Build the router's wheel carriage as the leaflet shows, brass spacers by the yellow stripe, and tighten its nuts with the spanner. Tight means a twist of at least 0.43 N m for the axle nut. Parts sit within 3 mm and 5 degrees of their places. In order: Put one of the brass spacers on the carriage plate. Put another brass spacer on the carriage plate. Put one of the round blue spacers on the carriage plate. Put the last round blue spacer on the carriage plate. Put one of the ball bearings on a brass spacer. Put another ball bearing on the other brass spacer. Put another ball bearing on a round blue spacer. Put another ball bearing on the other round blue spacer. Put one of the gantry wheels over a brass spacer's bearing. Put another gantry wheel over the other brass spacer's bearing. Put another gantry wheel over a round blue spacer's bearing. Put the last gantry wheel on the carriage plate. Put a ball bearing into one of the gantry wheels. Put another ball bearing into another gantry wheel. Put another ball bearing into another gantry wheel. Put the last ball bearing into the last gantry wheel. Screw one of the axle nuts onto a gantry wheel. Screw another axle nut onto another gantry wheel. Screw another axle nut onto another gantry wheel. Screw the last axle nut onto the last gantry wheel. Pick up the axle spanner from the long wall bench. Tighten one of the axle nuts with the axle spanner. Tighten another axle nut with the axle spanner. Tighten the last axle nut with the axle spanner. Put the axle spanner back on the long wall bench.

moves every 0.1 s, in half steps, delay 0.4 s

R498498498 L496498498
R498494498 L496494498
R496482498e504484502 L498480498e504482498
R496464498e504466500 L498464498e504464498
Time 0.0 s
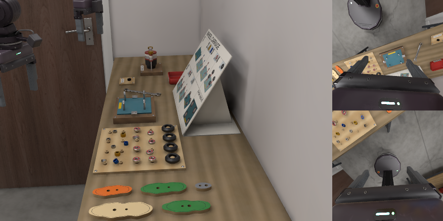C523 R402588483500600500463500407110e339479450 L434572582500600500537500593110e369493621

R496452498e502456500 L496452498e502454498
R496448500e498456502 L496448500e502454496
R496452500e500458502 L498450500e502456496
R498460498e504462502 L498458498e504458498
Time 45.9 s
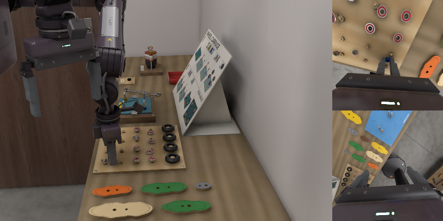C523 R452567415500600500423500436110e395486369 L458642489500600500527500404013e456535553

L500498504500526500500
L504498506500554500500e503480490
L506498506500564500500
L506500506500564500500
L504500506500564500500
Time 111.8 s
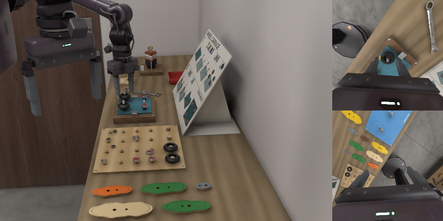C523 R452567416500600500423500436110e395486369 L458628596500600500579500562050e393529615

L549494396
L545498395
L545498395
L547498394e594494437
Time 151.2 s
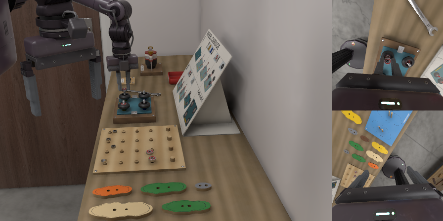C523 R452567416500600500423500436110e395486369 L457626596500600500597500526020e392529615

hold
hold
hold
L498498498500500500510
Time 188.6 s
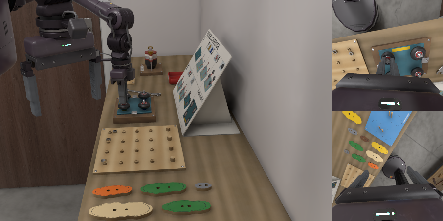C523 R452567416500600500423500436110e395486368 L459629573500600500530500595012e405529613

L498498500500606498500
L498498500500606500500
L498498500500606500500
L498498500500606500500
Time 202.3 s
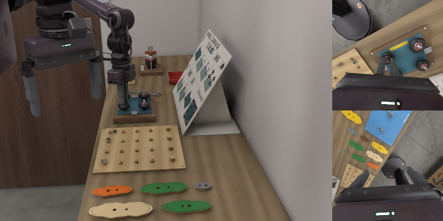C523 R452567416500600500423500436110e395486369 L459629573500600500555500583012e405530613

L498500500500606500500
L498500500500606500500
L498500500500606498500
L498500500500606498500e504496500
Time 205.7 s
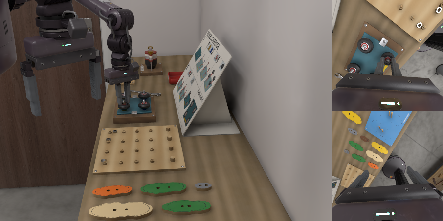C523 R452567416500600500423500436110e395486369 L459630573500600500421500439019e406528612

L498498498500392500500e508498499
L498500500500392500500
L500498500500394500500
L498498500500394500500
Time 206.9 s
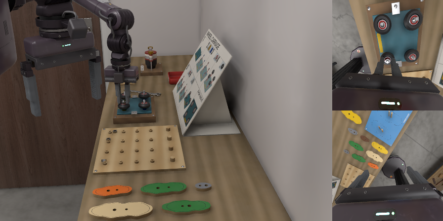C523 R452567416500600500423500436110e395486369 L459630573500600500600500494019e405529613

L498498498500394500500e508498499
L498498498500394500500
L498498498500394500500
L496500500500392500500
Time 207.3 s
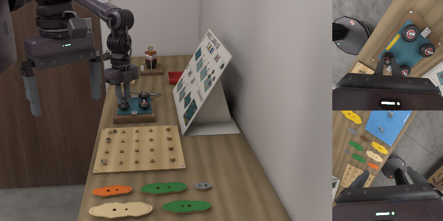C523 R452567416500600500423500436110e395486369 L459629573500600500574500567019e405530613

L498498500500400500500
L498498500500438500500
hold
hold
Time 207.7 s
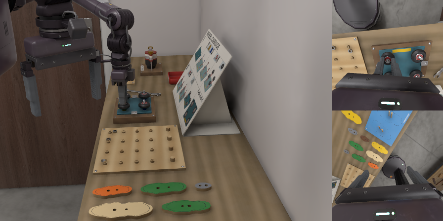C523 R452567416500600500423500436110e395486369 L459630573500600500503500600019e405530613

L500498498500500500490
hold
hold
hold
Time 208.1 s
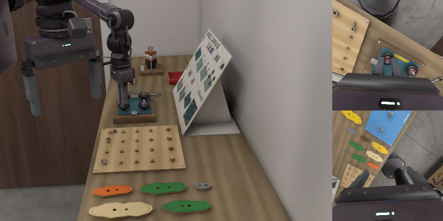C523 R452567416500600500423500436110e395486369 L459630573500600500456500590019e405530613

hold
hold
hold
L498498498500500500507
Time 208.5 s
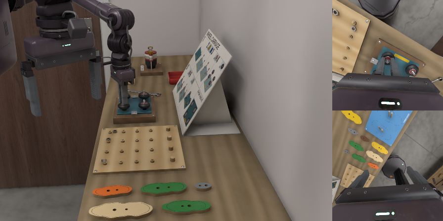C523 R452567416500600500423500436110e395486369 L459630573500600500456500590013e405530613

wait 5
L498498498500546500500
L498498498500590500500e504494502
L498498500500604500500
L498498500500604500500
L498498500500606500500
L498498500500606498500
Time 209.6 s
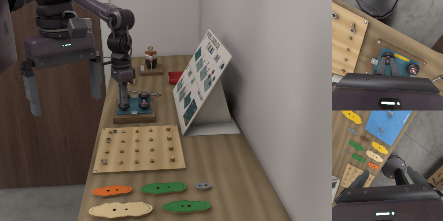C523 R452567416500600500423500436110e395486369 L459630573500600500469500595012e405530613

L498498500500606498500e504494500
L498498500500606500500
L498498500500604500500
L498498500500604500500
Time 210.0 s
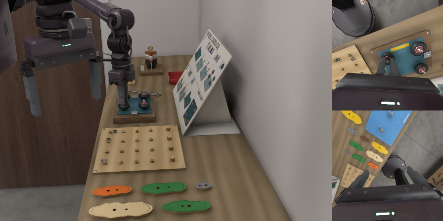C523 R452567416500600500423500436110e395486369 L459630573500600500546500589012e405530613

L498498500502606500500
L498498500502606498500
L498498500500606498500e508496497
L498498500500606500500
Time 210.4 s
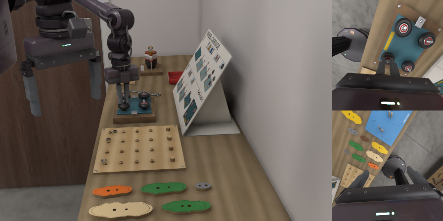C523 R452567416500600500423500436110e395486369 L459630573500600499596500529012e405529613

L498498500500606500500
L498498500500604500500
L498498500500606500500
L498498500500606500500e506496500
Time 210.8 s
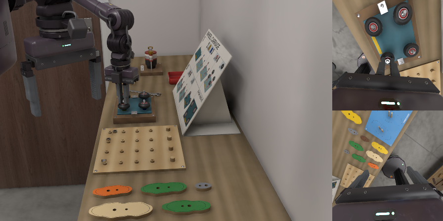C523 R452567416500600500423500436110e395486369 L459630573500600500587500451012e405529613

L498498500500606500500
L498498500500606500500
L498498500500606500500
L498498500500606500500e508494499
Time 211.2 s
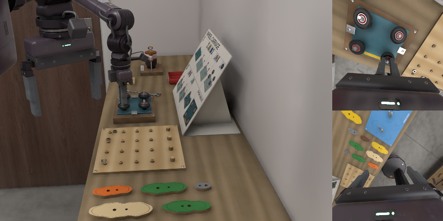C523 R452567416500600500423500436110e395486369 L459630573500600500526500403012e405529612

L498498498500604500500
L498498498500598500510
L498498498500562500507
L498498498500522500500
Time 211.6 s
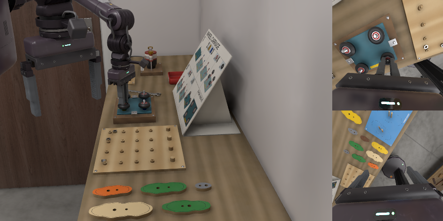C523 R452567416500600500423500436110e395486369 L459630573500600500448500415012e406528612

hold
hold
hold
hold
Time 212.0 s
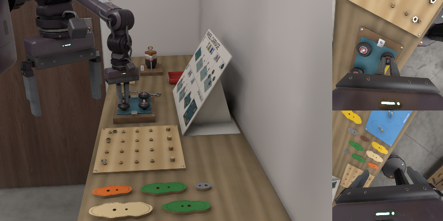C523 R452567416500600500423500436110e395486369 L459630573500600500407500464015e406528612

hold
L498482498500498500500
L497466492500492498500
L494464468500474498500
Re502498502 L490472443500454500500e531488490
L490484416500436500500e558486476
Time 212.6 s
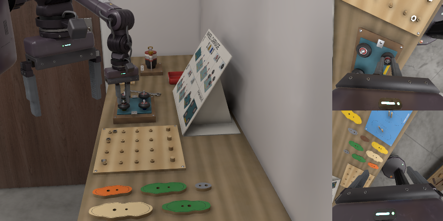C523 R452567416500600500423500436110e395486369 L459630573500600500406500465019e406528612

L489494403500426500500
L487506401500424500500
L486520409498426500500
L487538431498432500500
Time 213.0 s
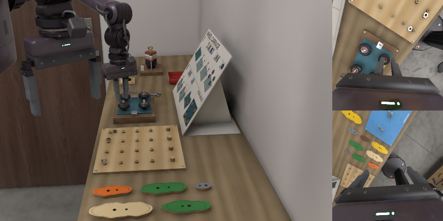C523 R451567416500600500423500436110e395485369 L458623566500600500415500448019e407526612

L493546454500442500500
L494546476500460500500
L497536490498476500500
L498520498498488500500
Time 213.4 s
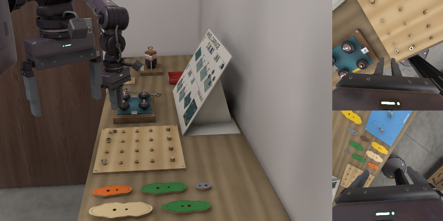C523 R452567415500600500423500436110e395486369 L456625545500600500455500411019e423526604

hold
hold
hold
L498514500
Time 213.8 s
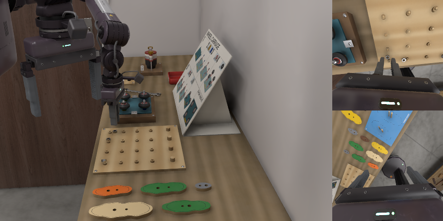C523 R452567415500600500423500436110e395486369 L455634539500600500486500401019e430531599

L498528502
L498530502e511510487
L498524500e511508487
L498512500500500498500e506504494
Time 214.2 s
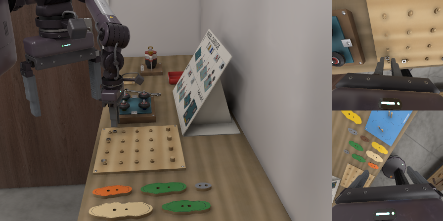C523 R452567416500600500423500436110e395486369 L455635539500600500487500401019e430531599

L496504500
hold
L498498500500500500488
hold
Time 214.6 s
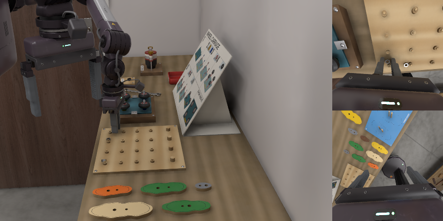C523 R452567416500600500423500436110e395486369 L455641539499600500487500401019e431533598

hold
hold
hold
hold
hold
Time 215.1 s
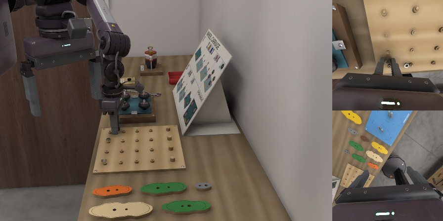C523 R452567416500600500423500436110e395486369 L455642539500600500487500401019e431533598

hold
L498474500500496500504
L498450502500486500500
L499438508500456500500
L499438516500424500500
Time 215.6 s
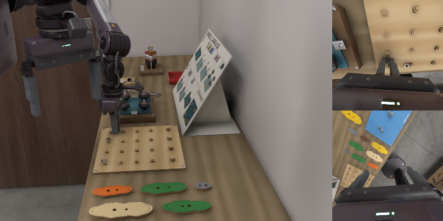C523 R452567416500600500423500436110e395486369 L455642539500600500487500401012e431533598

L498444528500410500500
L499452540500410500500e462484527
L500464552500410502500e458486527
L500474560500408502500
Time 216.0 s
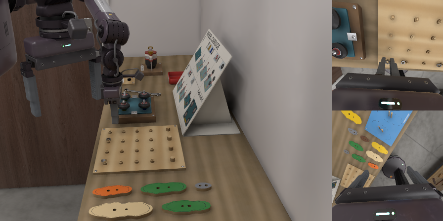C523 R452567415500600500423500436110e395486369 L455631540500600500511499401012e428531600

L500486564502408500500
L500492564502410500500
L501496566500410500500
L499498566500408500500
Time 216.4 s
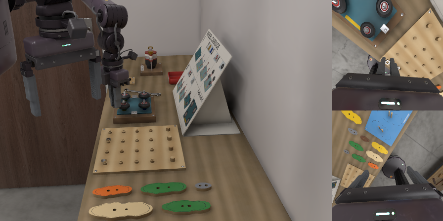C523 R452567416500600500423500436110e395486369 L455622550500600499572500431012e419527607

L501500566500408500500
L500500564500410500500
L500498564502410500500
L500498564502410500500
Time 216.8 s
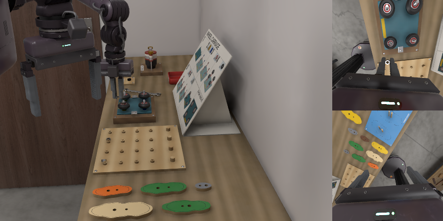C523 R452567416500600500423500436110e395486369 L456621564500600500600500493012e407528612

L500500564500410500500
L500504564500410500500
L498508562500412500500
L500512554500420498500
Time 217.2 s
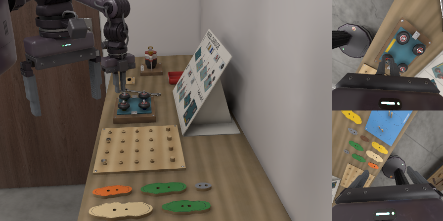C523 R452567416500600500423500436110e395486369 L456621579500600500581500559012e397529615

L499516536502448498500
L499516516502478500500
L498508502
L498502498500498500500
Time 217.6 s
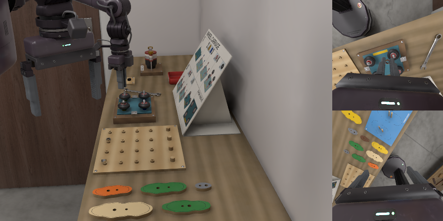C523 R452567416500600500423500436110e395486369 L457622593500600500526500596012e392529616

hold
hold
L498502498
L498506498
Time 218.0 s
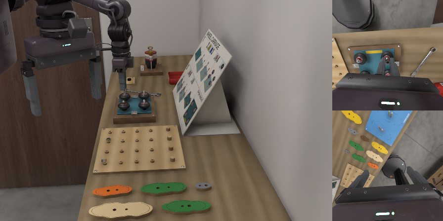C523 R452567416500600500423500436110e395486369 L457625597500600500510500600012e391529616

L498508498
L500510498
L498510498
L498508498
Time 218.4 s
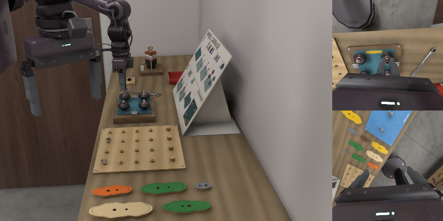C523 R452567416500600500423500436110e395486369 L457626597500600500509500600012e391529616

L498504498
hold
hold
L498498500500544500500
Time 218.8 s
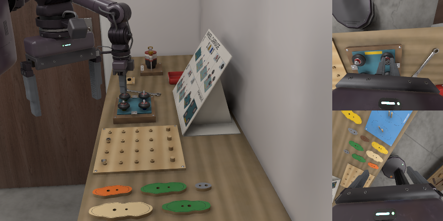C523 R452567416500600500423500436110e395486369 L457628596500600500509500600012e392529615

L498498502500590500500
L500498502500604500500
L500498502500604500500
L500498502500606500500
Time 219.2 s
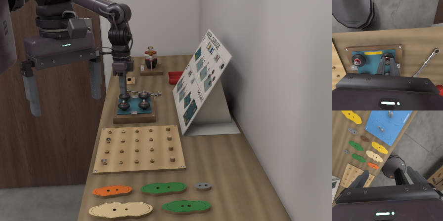C523 R452567416500600500423500436110e395486369 L457629596500600500513500599012e392529615

L500498502500606500500
L502498500500606500500
L502498500500606500500
L502498500500604498500
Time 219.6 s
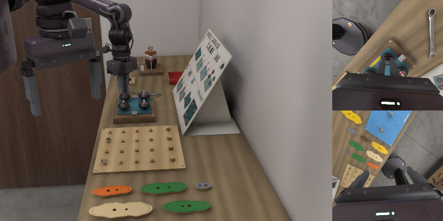C523 R452567416500600500423500436110e395486369 L457629597500600500579500561012e392529615

L502498498500606498500
L502498498502606500500
L502498498502606500500
L500498496500606498500
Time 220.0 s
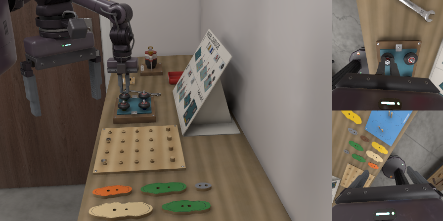C523 R452567416500600500423500436110e395486369 L458629597500600500599500485012e393529615

L500498496500606498500
L500498496500604500500
L498498496500604500500
L498498496500606500500
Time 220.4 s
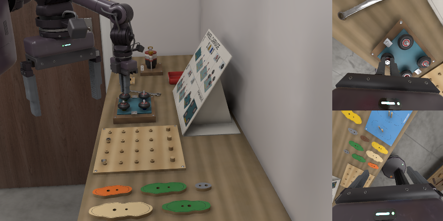C523 R452567416500600500423500436110e395486369 L458629597500600500558500418012e394530615

L498498496500606500500
L496498496500606500500
L496498496500606500500
L496498496500606500500
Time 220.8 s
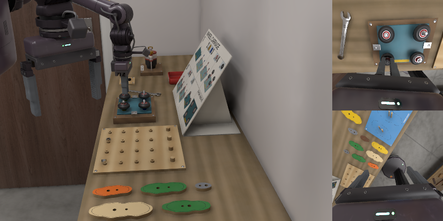C523 R452567416500600500423500436110e395486369 L459629596500600500482500402012e394530615

L496498496500598500510
L496498498500562500507
hold
hold
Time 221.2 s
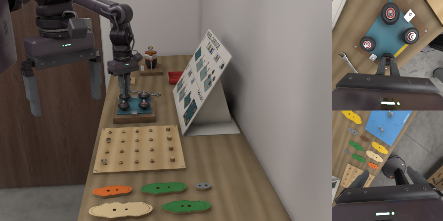C523 R452567416500600500423500436110e395486369 L458629595500600500417500445012e393530615

hold
hold
hold
hold
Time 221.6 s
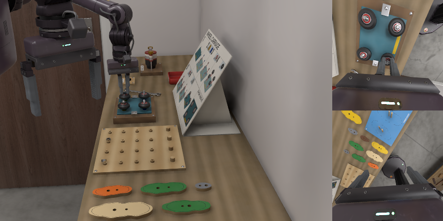C523 R452567416500600500423500436110e395486369 L458629595500600500402500479018e393530615

L498498502500456500500
L496498504500410500500
L496498504500396500500
L498498500500394500500
L498498498500394500500
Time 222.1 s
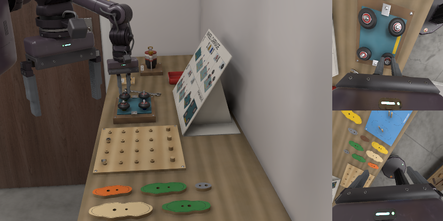C523 R452567416500600500423500436110e395486369 L458629595500600500403500474019e393530615

L498498498500394500500
L498498498502394500500
L498498498502394500500
L498498498500394498500
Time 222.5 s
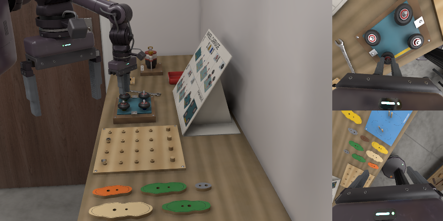C523 R452567416500600500423500436110e395486369 L458629596500600500450500413019e393530615

L498498500500394500500
L498498498500394500500
L498498498500394500500
L498498498500394500500
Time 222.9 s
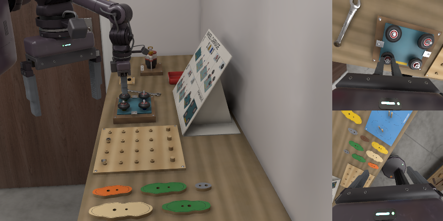C523 R452567416500600500423500436110e395486369 L458629596500600500528500404019e393530615

L498498498500394500500
L498498498500394500500
L498498500500394500500
L498500500500394500500
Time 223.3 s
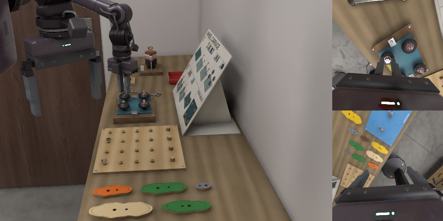C523 R452567416500600500423500436110e395486369 L458629596500600500589500453019e393530615

L498498498500394500500
L498498498500394500500
L498498498500394500500
L498498498500394500500
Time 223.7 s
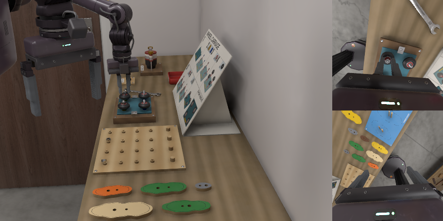C523 R452567416500600500423500436110e395486369 L458629596500600500595500531019e393530615

L498498498500394500500
L498498498500394500500
L498498498500394500500
L498498498500394500500
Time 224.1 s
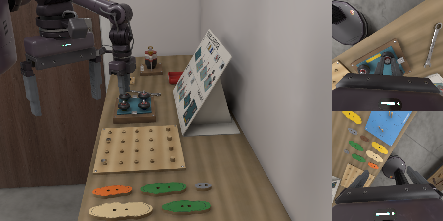C523 R452567416500600500423500436110e395486369 L458629596500600500543500590019e393530615

L498498498500402500491
L498498498500438500500
L498498498500478500500
hold
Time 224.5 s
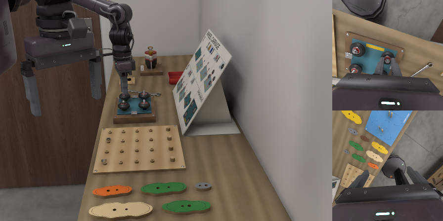C523 R452567416500600500423500436110e395486369 L458629596500600500465500594019e393530615

hold
hold
hold
hold
